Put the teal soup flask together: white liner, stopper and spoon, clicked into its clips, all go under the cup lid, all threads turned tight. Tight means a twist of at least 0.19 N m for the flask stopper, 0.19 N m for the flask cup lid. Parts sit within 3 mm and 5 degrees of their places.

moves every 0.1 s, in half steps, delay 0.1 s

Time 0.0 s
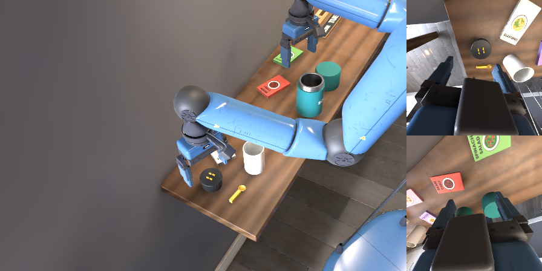C548 R551702502500600500582500557094e623654468 L480702403500600500582500557094e555667389

hold
R500494500
R500486500
R500482500
R502484499
R502490499
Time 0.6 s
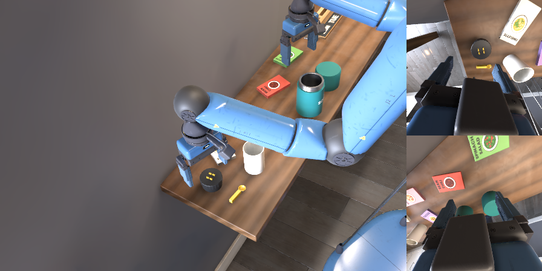C548 R551698502500600500582500557094e622654468 L480702403500600500582500557094e555667389

R500494500
hold
R500500500
hold
R500494500 L502492499
R500480500e500482500 L502480499e500482500
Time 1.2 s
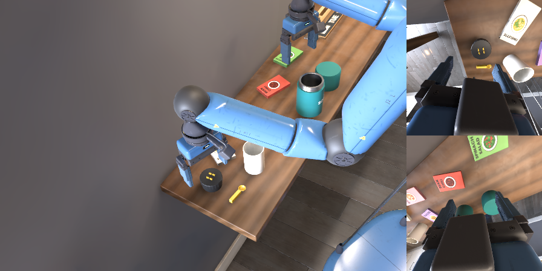C548 R551698502500600500582500557094e622653468 L480702403500600500582500557094e555667389

R500464500e500464500 L500466500e500464500
R502458499e500458500 L500458500e500456500
R502464499e502460499 L502464499e502460499
R502476499e502472499 L502476499e502472499
hold
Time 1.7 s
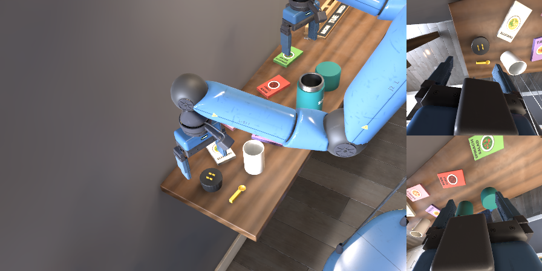C548 R551688502500600500582500557094e622644468 L480692403500600500582500557094e555657389

hold
L498498501
hold
R500498500
B498501501
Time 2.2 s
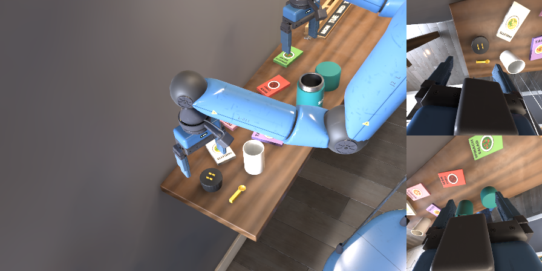C548 R551688502500600500582500557094e622644468 L480692403500600500582500557094e555657389

B490503507
B478507515
B467511522
B458515527
B453516531
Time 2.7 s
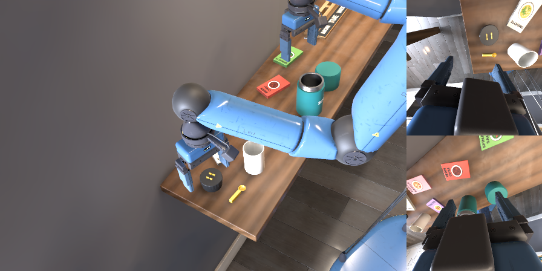C548 R549689492500600499580500561094e622644459 L482692389500600499580500561094e558657376

B452516532
B456514530
B463512526
B473509519
B484505511
